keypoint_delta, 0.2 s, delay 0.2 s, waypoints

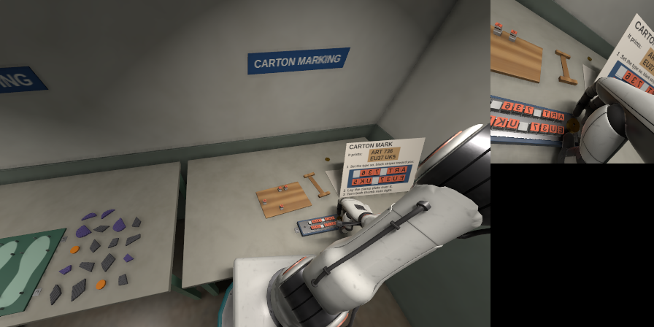R 452 799 359, 2 100 2, 21 -2 98, 22, tips 24 36 155, 24 97 156, 9 62 104, -14 59 88, -32 57 80. Base. Camera 826, 0 74 67, 100 0 0

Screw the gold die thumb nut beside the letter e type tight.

R498482488510500495482500505t499496500i500503500m500500500r500499505l501499503 B500500500
